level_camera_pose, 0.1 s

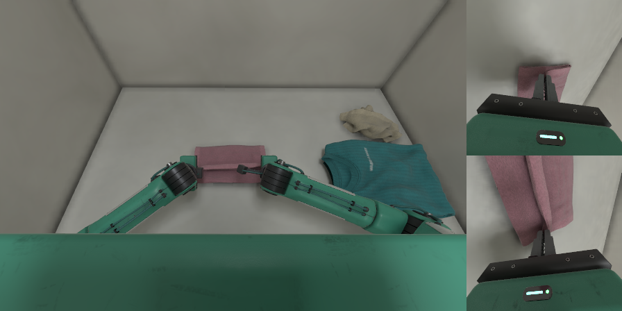R 115 657 361, 0 81 58, 0 -58 81, 3. L -144 655 359, 0 81 58, 1 -58 81, 3. Base. Head 0 57. Camera 1518, 0 84 54, 100 0 0
R529664340500581558500442581003 L464664340500581558501442581003 B500500500 E500500

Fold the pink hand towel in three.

R529664339500581558500442581002 L464664338500581558501442581002 E500499
